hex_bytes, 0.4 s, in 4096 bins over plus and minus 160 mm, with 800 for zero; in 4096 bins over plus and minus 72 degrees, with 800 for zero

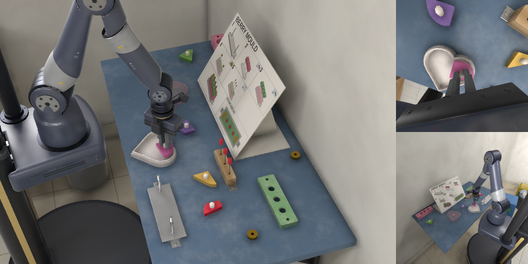R -133 1201 1180, -1 100 0, 86 1 -51, 13. Base. Camera 2063, -2 70 71, 100 3 0

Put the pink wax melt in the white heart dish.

7F77FF8B2800800800FFF800800800
